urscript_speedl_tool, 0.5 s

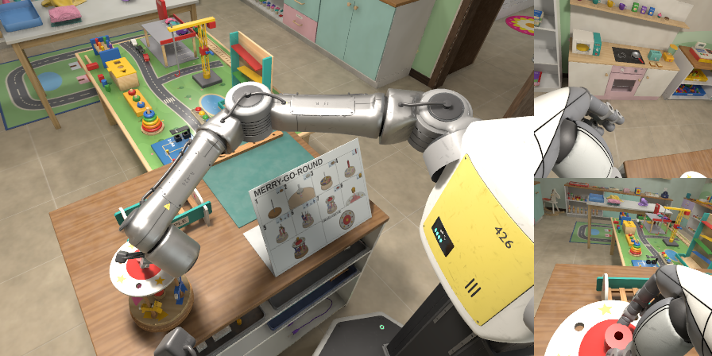R -273 751 435, -42 90 -5, -16 -2 99, 13, tips 15 30 134, 17 70 136, 7 48 67, -11 47 60. L -137 450 105, -24 67 70, 78 -30 55, 104, tips 9 10 133, 25 -112 135, 7 -113 135, -11 -113 131. Base. Camera 1009, 2 73 68, 100 -3 0

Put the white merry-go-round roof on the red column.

speedl(in_tool([-0.010, -0.001, 0.022, 0.00, 0.00, 0.00]), a=5) # right
rq_move(254) # right
set_thumb([0.000, 0.000, 0.000]) # right
set_index([0.000, 0.000, 0.000]) # right
set_middle([0.000, 0.000, 0.000]) # right
set_ring([0.000, 0.000, 0.000]) # right
speedl(in_tool([0.000, 0.000, 0.000, 0.00, 0.00, 0.00]), a=5) # left
rq_move(0) # left
set_thumb([0.000, 0.000, 0.000]) # left
set_index([0.000, 0.000, 0.000]) # left
set_middle([0.000, 0.000, 0.000]) # left
set_ring([0.000, 0.000, 0.000]) # left
set_base([0.000, 0.000, 0.000])
